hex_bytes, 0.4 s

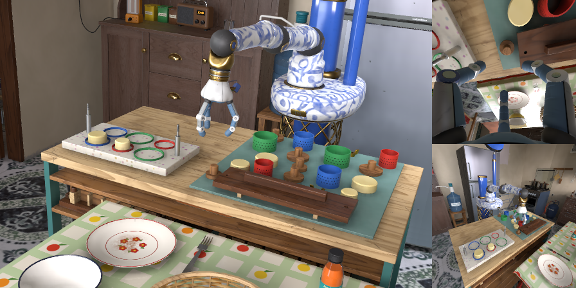R 22 536 1437, -6 100 -5, 35 -3 -94, 72, tips 0 -44 147, 38 22 147, -38 22 146. Base. Camera 698, 2 38 93, 100 -6 0

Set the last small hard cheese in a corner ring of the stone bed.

8008008008008008007CC8008008008008008008008008007FE8E67FE
